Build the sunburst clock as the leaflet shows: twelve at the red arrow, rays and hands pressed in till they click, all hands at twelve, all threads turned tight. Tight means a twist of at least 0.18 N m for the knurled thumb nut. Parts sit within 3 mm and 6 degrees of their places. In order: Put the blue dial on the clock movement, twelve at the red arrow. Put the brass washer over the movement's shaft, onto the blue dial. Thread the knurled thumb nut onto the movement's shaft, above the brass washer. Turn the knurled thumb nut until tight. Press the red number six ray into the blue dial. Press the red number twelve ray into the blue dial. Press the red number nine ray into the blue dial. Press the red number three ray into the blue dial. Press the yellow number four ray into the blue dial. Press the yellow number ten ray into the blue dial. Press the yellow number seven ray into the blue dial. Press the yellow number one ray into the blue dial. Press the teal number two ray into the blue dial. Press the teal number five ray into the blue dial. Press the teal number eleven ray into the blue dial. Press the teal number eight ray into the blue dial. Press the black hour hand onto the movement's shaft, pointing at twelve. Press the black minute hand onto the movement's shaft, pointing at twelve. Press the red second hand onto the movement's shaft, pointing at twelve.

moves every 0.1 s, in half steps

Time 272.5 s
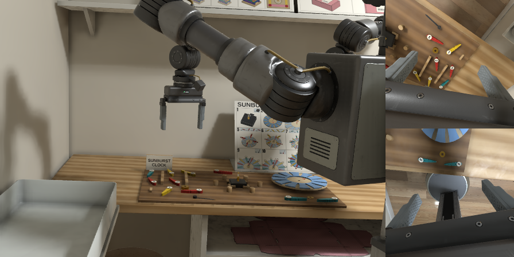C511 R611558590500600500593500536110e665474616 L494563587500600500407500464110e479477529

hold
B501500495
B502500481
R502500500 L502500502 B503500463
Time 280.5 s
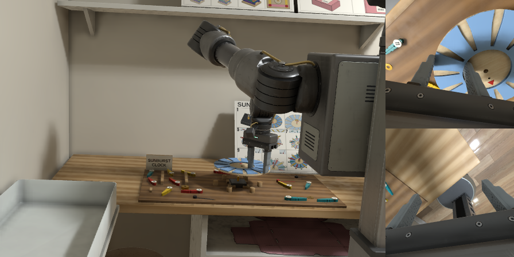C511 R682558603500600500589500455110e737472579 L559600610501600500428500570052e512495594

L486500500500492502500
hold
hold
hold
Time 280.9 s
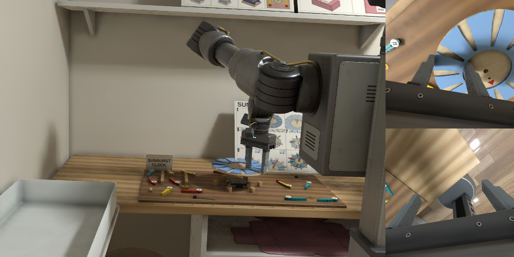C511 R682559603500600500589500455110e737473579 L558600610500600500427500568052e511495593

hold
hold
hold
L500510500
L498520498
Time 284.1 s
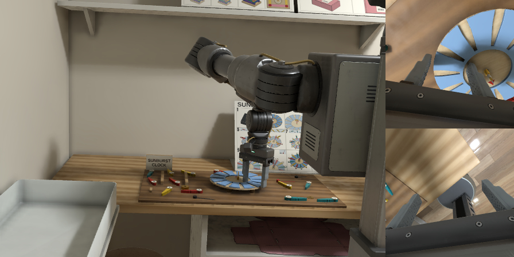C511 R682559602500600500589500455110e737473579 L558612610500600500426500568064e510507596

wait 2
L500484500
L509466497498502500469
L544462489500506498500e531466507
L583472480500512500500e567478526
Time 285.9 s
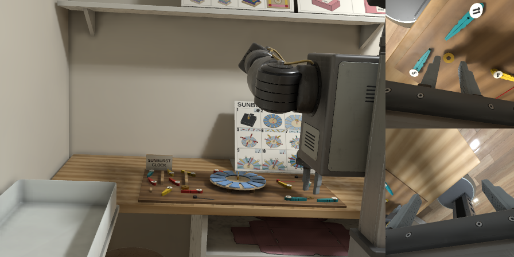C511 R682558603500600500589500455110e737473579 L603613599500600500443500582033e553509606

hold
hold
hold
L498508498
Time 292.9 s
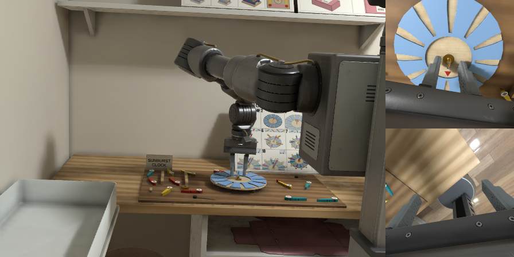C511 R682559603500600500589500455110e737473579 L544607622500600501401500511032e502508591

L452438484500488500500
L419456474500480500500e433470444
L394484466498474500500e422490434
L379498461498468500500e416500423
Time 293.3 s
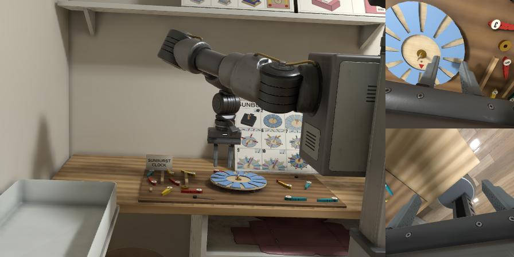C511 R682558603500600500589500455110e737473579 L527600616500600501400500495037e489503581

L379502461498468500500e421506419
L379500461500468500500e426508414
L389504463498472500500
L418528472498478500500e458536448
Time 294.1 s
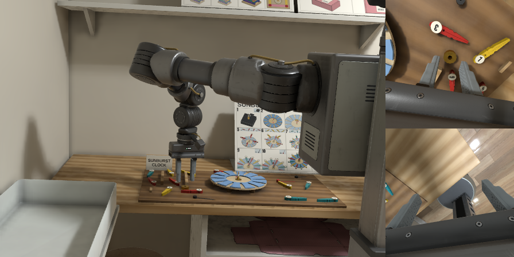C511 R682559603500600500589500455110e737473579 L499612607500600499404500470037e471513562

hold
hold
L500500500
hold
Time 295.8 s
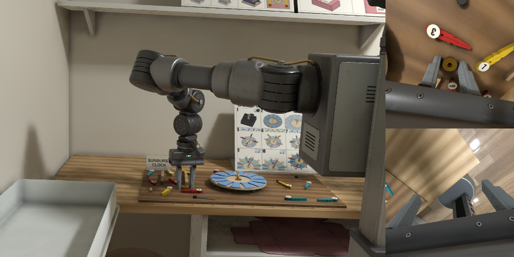C511 R682558603500600500589500455110e737473579 L499617607500600500404500471025e471518562

hold
hold
hold
L500480500500500500491
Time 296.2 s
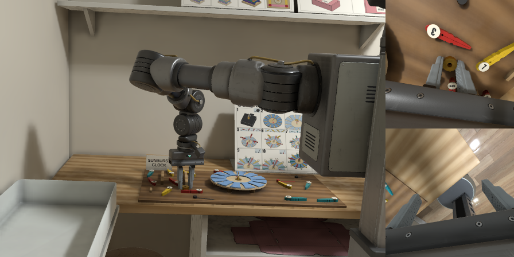C511 R682558603500600500589500455110e737473579 L499617607500600500404500471024e471518562

L504458501
L519430505500502500500
L540418513500506500500
L575438525500514500500e537460547
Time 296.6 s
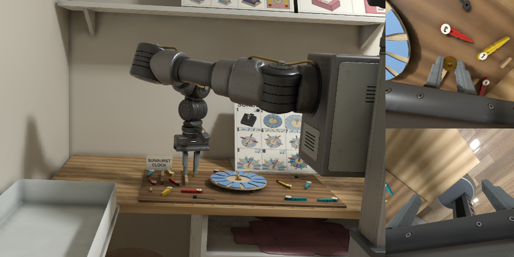C511 R682558602500600500589500455110e737473579 L504603609500600501404500473023e471513562

L603472536500518500500
L621494541500520500500
L623500541500520500500
L619498539500522500500e583496581
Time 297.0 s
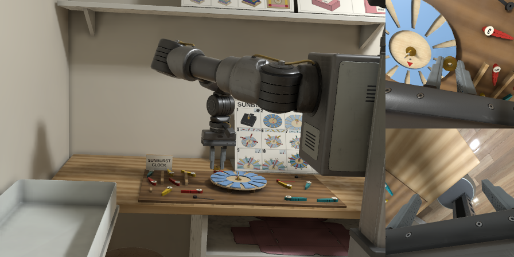C511 R683559603500600500589500455110e737473579 L529602617500600500401500488023e484509578

L613498538500520500500e585492573
L586498529500514500500e566492552
L558500518500510500500
L527500509
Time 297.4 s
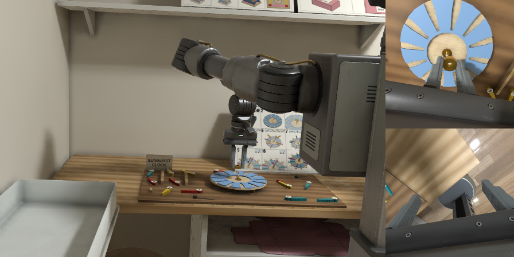C511 R683559603500600500589500455110e737473579 L545601622499600500400499497023e499508589

L508500501500502498500
hold
hold
hold
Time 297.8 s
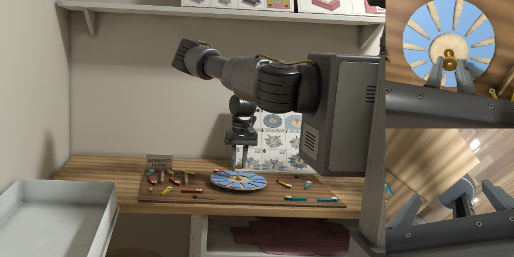C511 R682558603500600500589500455110e737473579 L545601622500600500400500498023e499508590

L502500500500486502500
L502504500500476502500
L502514500502480502500
L500524500
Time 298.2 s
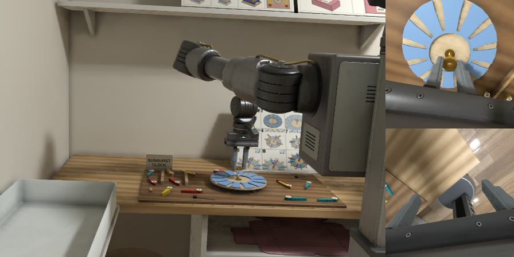C511 R683558603500600500589500455110e737473579 L545603622499600501401499486023e500509591

L500530500500498500500
L500530500
L500524500
L500514500
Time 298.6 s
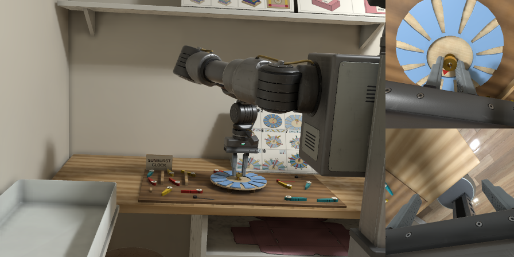C511 R683558603500600500589500455110e737473579 L545609622499600500401499486023e501513591

L500506500
L500502500
hold
hold
hold
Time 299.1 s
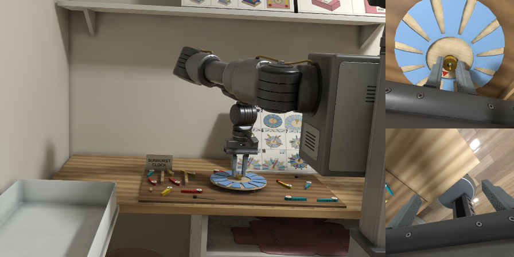C511 R683558603500600500589500455110e737473579 L545609622499600500401499486023e501514591

L500504500
L500510500
L500510500
hold
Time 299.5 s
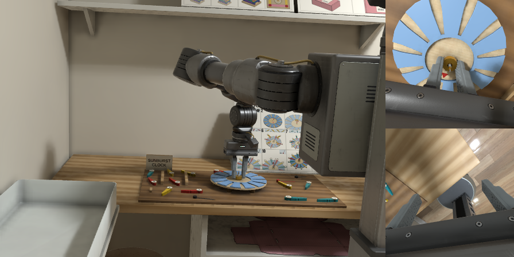C511 R682558603500600500589500455110e737473579 L545611622499600500401499486023e501515592

hold
L500502500500548500500e502490500
L502502500500598500500
L502502500500624500500
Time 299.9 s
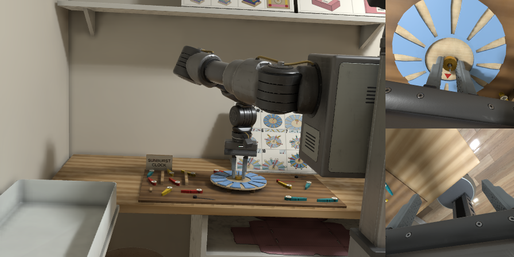C511 R683559602500600500589500455110e737473579 L545611622499600500402499518023e501514592

L502502500500624500500e508480503
L502502500500624500500
L502502500500626500500
L502502500500624500500e506478501
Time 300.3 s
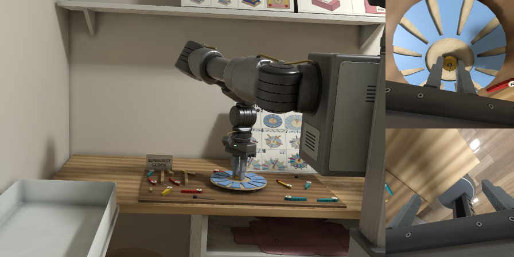C511 R682558603500600500589500455110e737473579 L545611622500600501452499588023e502510592

L500502500500622498500
L500502500500624500500
L500502500500624500500e498500500
L500502500500624500500
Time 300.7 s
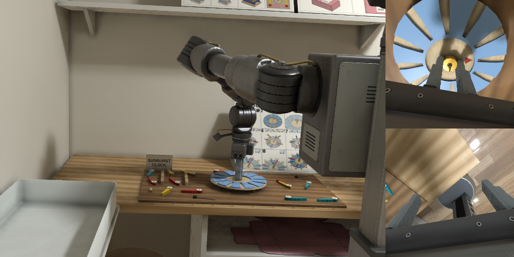C511 R683558603500600500589500455110e737473579 L545611622500600500536500593023e504507592

L500502500500624500500e496506499
L500502500500624500500
L500502500500624500500
L500502500500624500500e498504500
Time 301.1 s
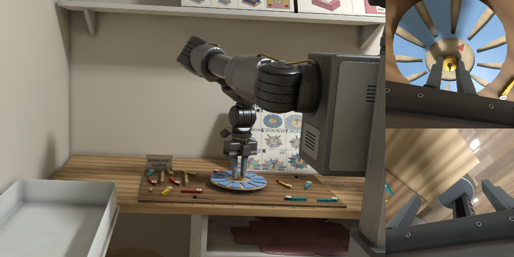C511 R683558603500600500589500455110e737473579 L545611622500600500595500532023e504507593

L500502500500624500500
L500502500500622498500
L500502500500624500500e500498500
L500502502500624500500
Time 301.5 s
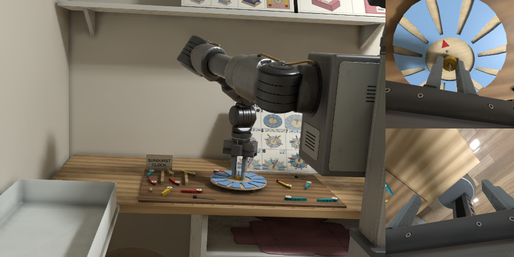C511 R683558603500600500589500455110e737473579 L545611622500600500585500448023e504507593

L500502502498626500500e502506502
L500502502500626500500
L500502502500622500500e500498500
L500502502500624500500e498506500
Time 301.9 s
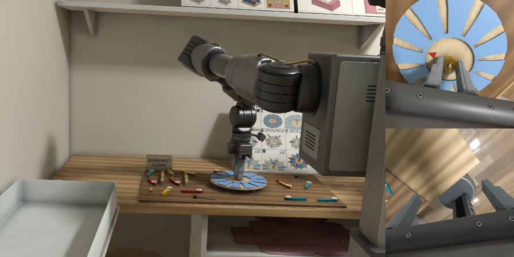C511 R682558602500600500589500455110e737473579 L545611622499600500513500401023e505507593

L500502502500624500500
L500502502500624500500
L502502502500616500511
L500502502498576500500
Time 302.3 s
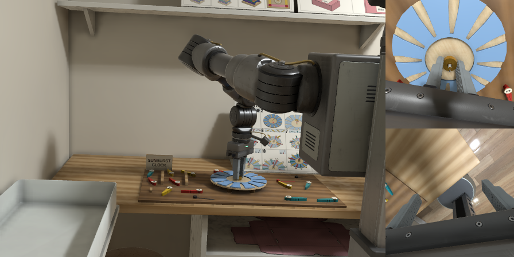C511 R682558602500600500589500455110e737473579 L545611622499600500433499425023e505506593

L500502500498534500500
L500500500500508500500
hold
L500498500
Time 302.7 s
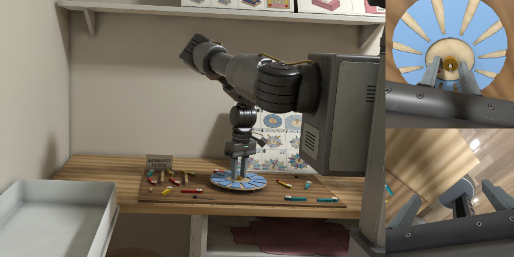C511 R683558603500600500589500455110e737473579 L545611622499600500423499436034e506505593

hold
hold
hold
hold
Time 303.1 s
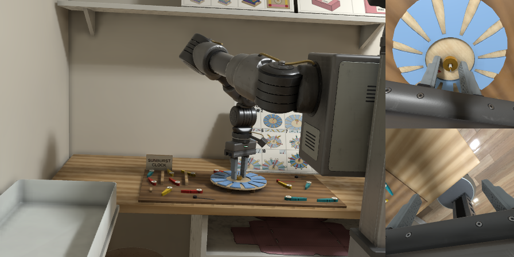C511 R683558603500600500589500455110e737473579 L545611623499600500423499436034e506505593

hold
L500500500500452500500
L500500500500402500500
L500500500500378500500e492518499
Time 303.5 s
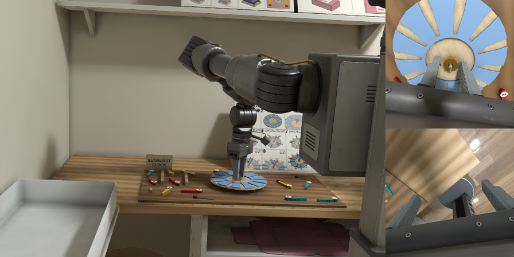C511 R683558603500600500589500455110e737473579 L545611622499600500457499410034e505507593

L500500500500376500500
L500500500500374500500
L500502498500374500500
L500500500500378500500e492514497
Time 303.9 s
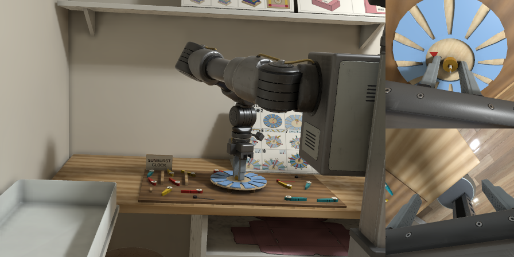C511 R683558603500600500589500455110e737472579 L545611622500600499543499410034e502511592

L500500498500376500500
L500498500500376500500
L500500500500376502500
L500500500500376502500
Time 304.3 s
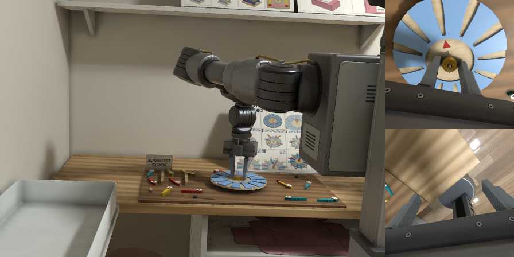C511 R683558603500600500589500455110e737473579 L545611622500600499597500475034e501515591

L500500500500376500500e490514496
L500500500500374500500
L500500500500376500500
L500502498500376500500
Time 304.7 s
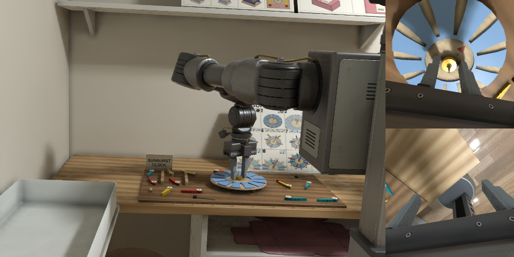C511 R683559603500600500589500455110e737472580 L545611622501600500581499559034e499518591

Re500500498 L500500500500376500500e500494500
L500500500500376500500
L500498500500374502500e504492503
L500500498500376500500e502494500
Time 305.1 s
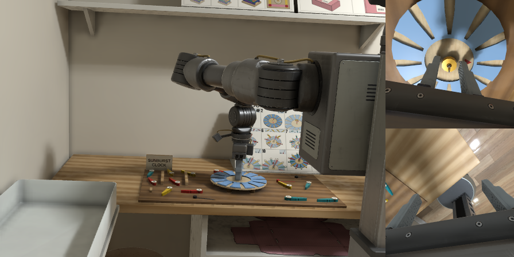C511 R683559603500600500589500455110e737472579 L545611622500600501505499600034e499518591

L500500500500374500500
L500498500500376500500e502500500
L498500500500376500500e502492502
L500500500500376500500
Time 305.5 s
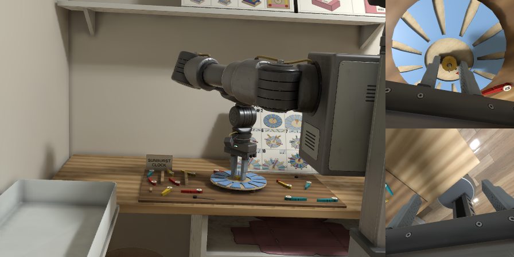C511 R682558603500600500589500455110e737472579 L545611623500600501426499567034e499518591

L500500500500374500500e500506500
L500502498498376500500e502496502
L500498500500382500483
L502496500500424500500
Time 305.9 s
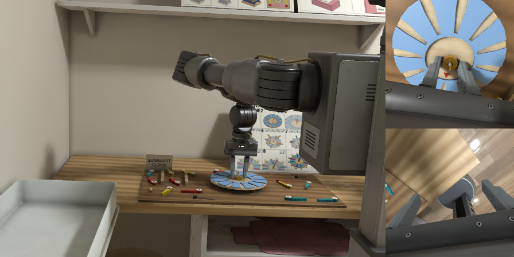C511 R683558603500600500589500455110e737472579 L545611622499600500400499490025e500517591

L500504498500466500500
hold
hold
L500502500500500500492
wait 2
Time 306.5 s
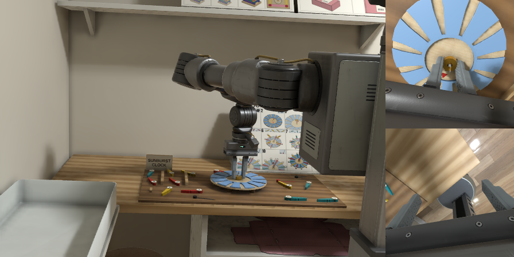C511 R683558603500600500589500455110e737472579 L545611622499600500402499483023e500518591

L500502500500550500500e500490500
L500502500500600500500
L500502500500624500500
L500502500500626500500e506478503
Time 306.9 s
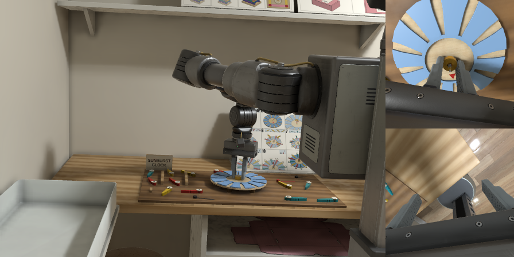C511 R683558603500600500589500455110e737473578 L545611622500600501411499546023e500516591

L500502500500626500500
L500502500500626500500
L500502500500624500500
L500502500500624500500e510482504
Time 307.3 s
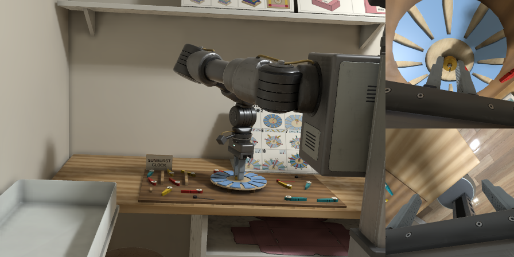C511 R683558603500600500589500455110e737473579 L545611622500600501480499598023e501513592

L500502502500624500500
L500502502500624500500
L500502500500626500500e511482504
L500502500500624500500
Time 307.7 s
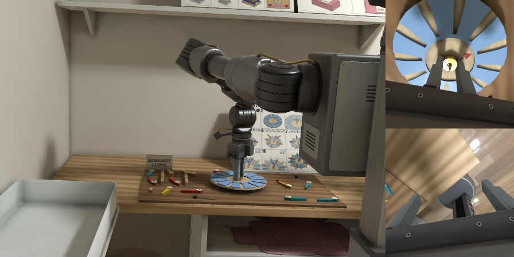C511 R683558602500600500589500455110e737472579 L545611622500600500563500578023e503509592

L500502502500624500500e502492500
L500502502500624500500
L500502502500624500500e500500500
L500502502500626500500e498502500
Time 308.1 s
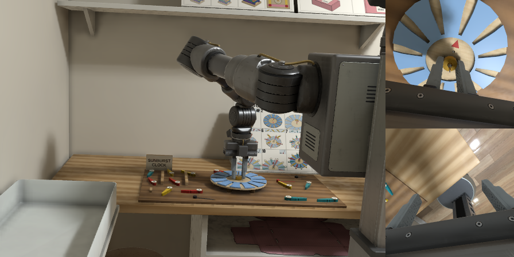C511 R683558602500600500589500455110e737473579 L545611622500600500600500501023e504507592

L500502502500624500500
L502502502500624500500e502506502
L502502502500624500500
L502502502500624500500
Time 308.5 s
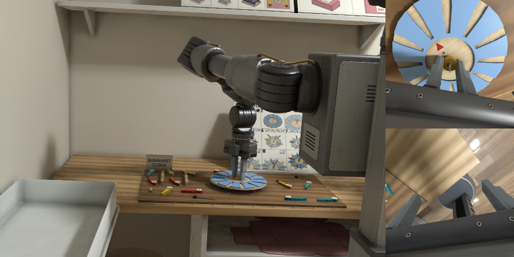C511 R682558603500600500589500455110e737472579 L545611622500600499564500423023e504507593

L502502502500624500500e498502500
L502502500500624500500
L502502500500624500500e496508499
L502502500498624500500
